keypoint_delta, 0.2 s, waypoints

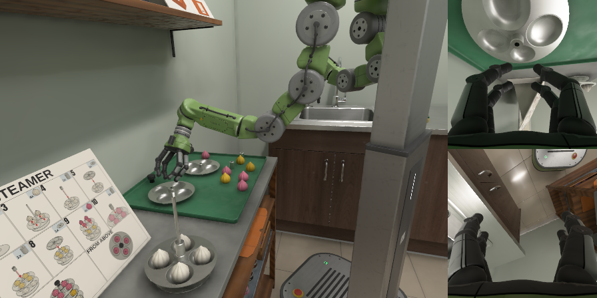R 437 278 1453, 0 100 0, -73 0 -69, 126, tips 18 -74 147, 18 74 147, -18 74 147, -18 -74 147. L -218 399 872, -32 79 -52, 85 -1 -53, 34, tips 18 25 147, 18 -25 147, -18 -25 147, -18 25 146. Base. Camera 490, -2 33 94, 100 5 0

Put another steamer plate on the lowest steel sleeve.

R500500500500500500500500500 L496511511504502498497502504t500501500i500500500m500500500r500500500 B500500500
